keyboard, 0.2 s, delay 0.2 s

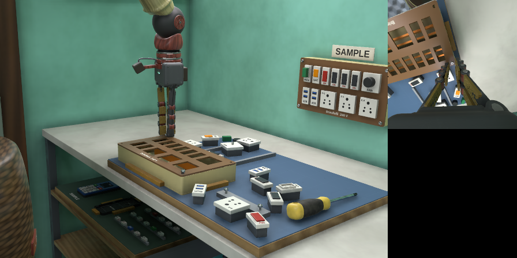R -61 296 1154, 1 100 1, -38 -1 93, 15. Camera 380, 1 25 97, 100 -2 0

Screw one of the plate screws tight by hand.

> a2 w1 q24
